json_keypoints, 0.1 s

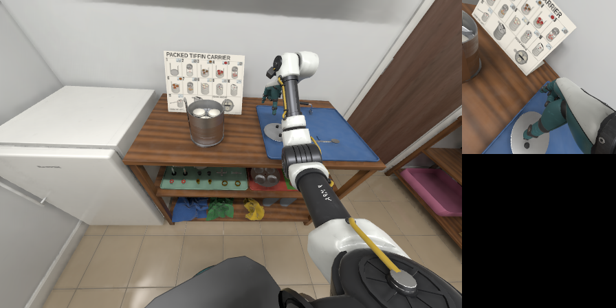R 631 -481 150, -3 4 -100, 99 -12 -3, 64, tips 15 -7 125, 15 100 126, 6 43 74, -10 40 66, -21 39 59. Base. Head -25 40. Camera 137 -41 507, 60 -32 -74, -42 -91 6
{"arm": {"points": [634.2, -485.8, 270.3, 589.3, -475.8, 151.8, 672.3, -485.6, 149.0], "thumb": [15.1, -6.9, 124.6], "index": [14.8, 100.0, 125.5], "middle": [6.1, 43.4, 74.2], "ring": [-10.1, 40.3, 65.8], "little": [-21.3, 39.1, 59.3]}, "base": [0.0, 0.0, 0.000], "head": [-0.439, 0.699]}

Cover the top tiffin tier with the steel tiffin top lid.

{"arm": {"points": [615.1, -518.4, 241.9, 572.8, -504.4, 122.9, 653.3, -526.7, 121.0], "thumb": [14.6, -6.3, 124.3], "index": [14.8, 100.0, 125.6], "middle": [6.1, 43.4, 74.3], "ring": [-10.1, 40.4, 65.8], "little": [-21.4, 39.5, 58.9]}}
